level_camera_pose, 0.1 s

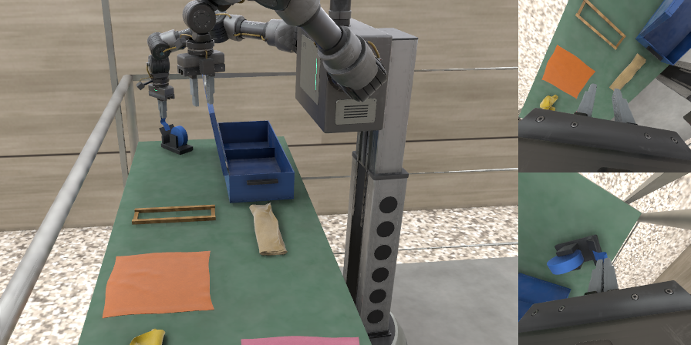R -388 656 2013, 1 100 0, -72 1 70, 1. L -145 384 1301, 0 100 1, 87 0 50, 30. Base. Camera 786, 0 41 91, 100 0 0
R403664753501600500428501570001 L464596575500600501587500550030 B500500500

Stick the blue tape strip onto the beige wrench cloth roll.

R403664753501600500428501570000
